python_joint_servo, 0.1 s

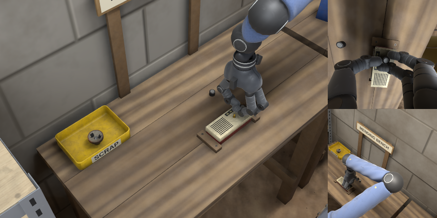R joints 132 22 -113 129 -60 29 9, 526 -14 895, -5 -1 -100, -99 -13 5, 0, tips 0 -13 155, 15 21 162, -15 -3 154. Torso joints 460. Base. Camera 43 625 1820, 52 -39 -76, -63 -78 -3
arm.servo_j([2.312, 0.382, -1.978, 2.252, -1.052, 0.514, 0.155])
arm.gripper.move(0.000)
arm.move_thumb(0.000, -0.013, 0.155)
arm.move_index(0.015, 0.021, 0.162)
arm.move_middle(-0.015, -0.003, 0.154)
torso.move(0.460)
base.move(0.000, 0.000, 0.000)

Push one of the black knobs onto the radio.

arm.servo_j([2.314, 0.381, -1.976, 2.251, -1.053, 0.518, 0.151])
arm.gripper.move(0.026)
arm.move_thumb(0.000, -0.024, 0.160)
arm.move_index(0.015, 0.031, 0.159)
arm.move_middle(-0.015, 0.020, 0.159)
